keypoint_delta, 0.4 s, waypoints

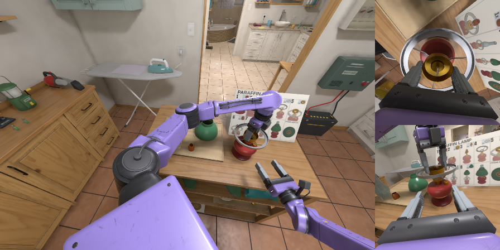R 357 547 279, -16 8 98, 99 0 16, 70. L 333 516 433, 0 100 0, 79 0 61, 70. Base. Head 57 46. Camera 688, 0 72 70, 100 0 0

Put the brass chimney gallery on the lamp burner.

R500500500 L500516500492499495508499507 B500500500
